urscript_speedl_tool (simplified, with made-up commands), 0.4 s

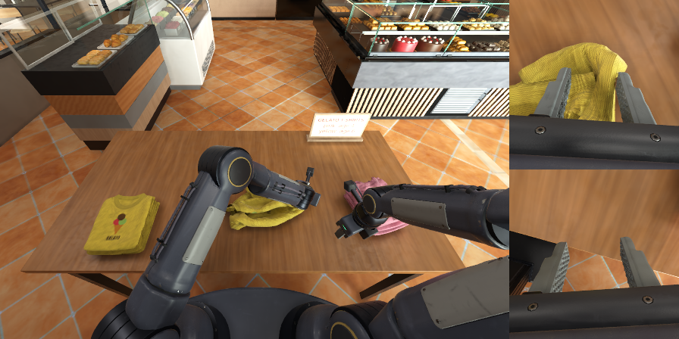R 286 608 279, 0 99 15, 92 -6 38, 51. L 214 716 491, 30 77 56, 88 0 -47, 45. Base. Head 0 49. Camera 1592, 0 75 66, 100 0 0

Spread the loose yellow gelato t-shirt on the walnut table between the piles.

right: speedl(in_tool([0.000, 0.000, 0.000, 0.00, 0.00, 0.00]), a=5)
right: rq_move(136)
left: speedl(in_tool([0.040, -0.022, -0.121, -0.01, -0.12, 0.02]), a=5)
left: rq_move(139)
set_base([0.000, 0.000, 0.000])
set_head([0.00, 0.00])
